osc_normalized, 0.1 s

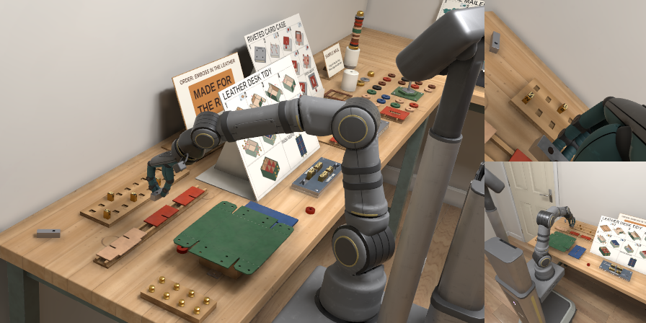R 532 61 101, 0 0 -100, 100 -8 0, 9, tips 13 28 104, 17 50 105, 3 50 105. Base. Camera -196 1185 887, 38 -80 -46, -87 -48 12

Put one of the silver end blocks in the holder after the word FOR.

[-0.079, -0.119, 0.005, 0.000, 0.000, 0.000, 1.00, 0.000, 0.000, 0.000, 0.000, 0.000, 0.000, 0.000, 0.000, 0.000, 0.000, 0.000, 0.000]
